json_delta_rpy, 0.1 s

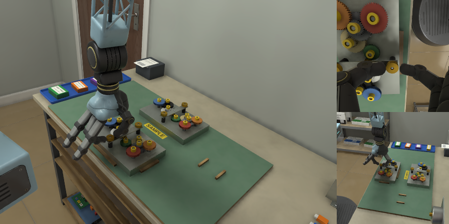R 491 53 74, 1 0 -100, -96 27 -1, 25, tips 0 -25 158, 30 120 161, 0 23 160, -30 125 157. Camera 47 -420 596, 72 44 -54, 57 -82 10

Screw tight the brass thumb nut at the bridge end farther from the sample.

{"arm": {"grip": 0.12, "thumb": {"thumb_x": 0.0, "thumb_y": 3.8, "thumb_z": -0.6}, "middle": {"middle_x": 0.0, "middle_y": -3.0, "middle_z": 0.0}}}
